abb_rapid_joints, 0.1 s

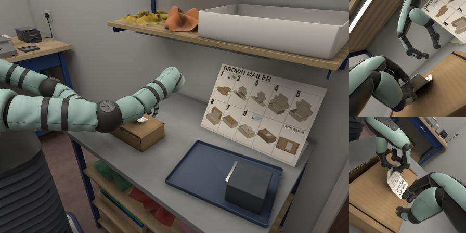R joints 71 43 -42 53 139 -109 -41, 590 -213 918, -5 1 -100, -11 99 2, 18, tips 13 26 103, 17 54 104, 4 58 105. L joints 74 -11 -69 64 29 -124 140, 530 -155 900, 55 11 -83, -79 -26 -56, 0, tips 14 -33 90, 16 -42 92, 5 -37 53. Torso joints 226. Base. Camera 138 -919 1415, 54 66 -52, 77 -63 -1
T_ROB_R: MoveAbsJ [71.3,43.3,-42.0,52.5,138.5,-109.2,-41.3], vmax, fine, tool0;
T_ROB_R: g_MoveTo 17.7;
T_ROB_R: Set_thumb [13.3,25.8,103.1];
T_ROB_R: Set_index [17.3,54.5,104.3];
T_ROB_R: Set_middle [3.5,57.8,104.8];
T_ROB_L: MoveAbsJ [73.7,-10.6,-69.3,64.1,29.1,-124.0,139.8], vmax, fine, tool0;
T_ROB_L: g_MoveTo 0.0;
T_ROB_L: Set_thumb [14.3,-33.5,90.5];
T_ROB_L: Set_index [16.3,-41.9,92.3];
T_ROB_L: Set_middle [5.4,-37.5,52.5];
Set_torso [226.4];
Set_base [0.0,0.0,0.0];

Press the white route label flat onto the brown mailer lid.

T_ROB_R: MoveAbsJ [71.3,43.5,-42.0,52.7,138.6,-109.2,-41.1], vmax, fine, tool0;
T_ROB_R: g_MoveTo 26.0;
T_ROB_R: Set_thumb [12.9,19.9,104.1];
T_ROB_R: Set_index [17.3,59.0,104.8];
T_ROB_R: Set_middle [3.5,58.6,104.9];
T_ROB_L: MoveAbsJ [74.2,-10.4,-69.4,64.2,31.3,-123.9,140.0], vmax, fine, tool0;
T_ROB_L: Set_thumb [17.5,-48.5,80.6];
T_ROB_L: Set_index [19.2,-27.2,80.2];
